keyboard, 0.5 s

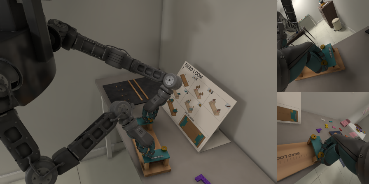R 30 769 684, 1 100 1, 85 0 -52, 18, tips 14 30 124, 24 64 125, 6 62 125, -10 43 56. L 65 769 901, 0 100 1, 88 0 48, 19, tips 16 -29 125, 24 -63 125, 7 -63 125, -10 -43 56. Base. Camera 866, 0 56 83, 100 0 0

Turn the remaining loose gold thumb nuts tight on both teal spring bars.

R> z17 thumb -4 -22 4 index 1 15 2 middle 0 17 2 ring 0 -1 3 L> z17 thumb 1 24 4 index 1 -15 2 middle 0 -15 3 ring 0 1 3
